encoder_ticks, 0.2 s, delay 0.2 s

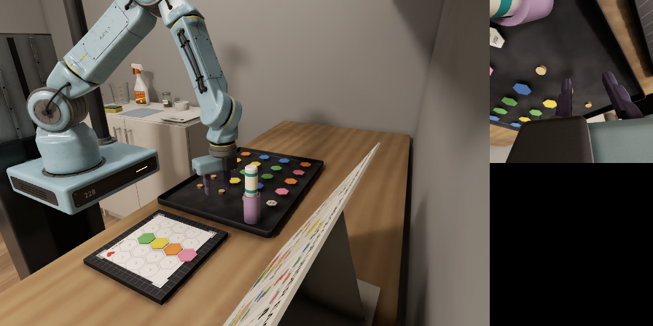R joints -32 43 -24 114 26 34 4, 512 116 842, 1 0 -100, -50 -87 -1, 43. Torso joints 518. Base. Camera 883 -437 1184, -45 80 -39, 88 48 -2
1685,2539,1779,3349,2346,2431,2095,43,518,0,0,2048

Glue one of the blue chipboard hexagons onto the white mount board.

1578,2603,1754,3208,2305,2531,2208,43,518,0,0,2048
